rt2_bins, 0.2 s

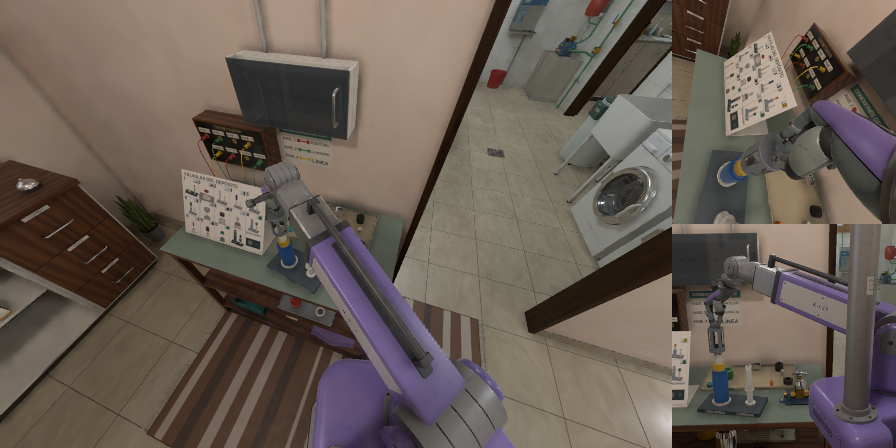R 538 410 329, 0 0 -100, 81 58 0, 8, tips 15 36 122, 24 60 122, 6 58 123, -8 29 64, -17 31 57. Base. Head 4 49. Camera 33 178 863, 65 4 -76, 7 -100 0

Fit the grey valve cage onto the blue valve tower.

0 128 128 125 128 129 128 254 128 128 128 128 128 128 128 128 128 128 128 128 128 128 128 128 128 128 128 128
